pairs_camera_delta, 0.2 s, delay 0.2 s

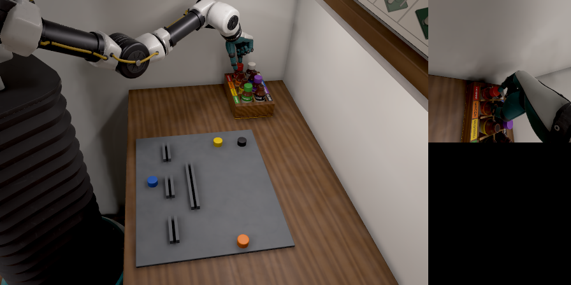R 82 -276 1209, 15 77 62, 36 -62 70, 22, tips 15 21 124, 15 73 125, 6 43 73, -10 40 64, -21 39 58. Base. Camera 735, 3 -74 -67

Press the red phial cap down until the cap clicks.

position x=-2 y=+10 z=+7 rotation rx=-1.0 ry=-1.7 rz=+1.9 grip=+1 thumb thumb_x=+0 thumb_y=+0 thumb_z=+0 index index_x=+0 index_y=+0 index_z=+0 middle middle_x=+0 middle_y=+1 middle_z=+1 ring ring_x=+0 ring_y=+0 ring_z=+2 little little_x=+0 little_y=-1 little_z=+2 | base forward=+0 left=+0 turn_left=+0.0
